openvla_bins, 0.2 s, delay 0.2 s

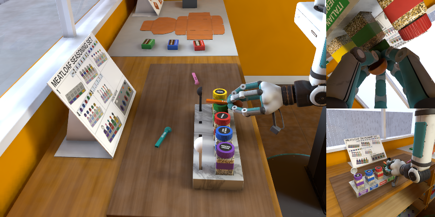R 217 -19 1014, -92 12 38, -29 -85 -44, 5, tips 0 -11 146, 12 -4 146, 6 8 146, -6 8 146, -11 -4 146. Base. Camera 660, -4 -85 -53

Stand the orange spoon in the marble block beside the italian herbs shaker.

123 115 124 99 143 101 0 128 128 128 128 128 128 128 128 128 128 128 128 128 128 128 128 128 128
